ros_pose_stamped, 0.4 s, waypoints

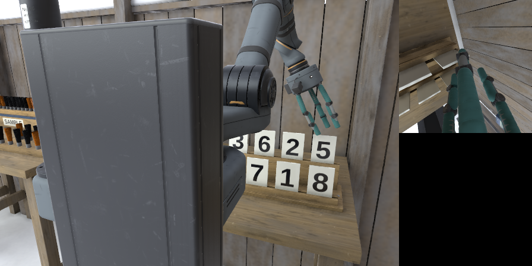R 599 -238 224, -1 -47 -88, 51 -76 41, 54. Base. Camera -374 -227 462, 88 40 -27, 41 -91 -2
pose: {position: {x: 0.5990, y: -0.2384, z: 0.2244}, orientation: {x: 0.936, y: 0.253, z: -0.068, w: 0.235}}
gripper: {position: 0.0543}
base: {forward: 0.0000, left: 0.0000, turn_left: 0.000}

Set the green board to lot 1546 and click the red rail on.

pose: {position: {x: 0.6004, y: -0.2400, z: 0.1940}, orientation: {x: 0.937, y: 0.249, z: -0.064, w: 0.235}}
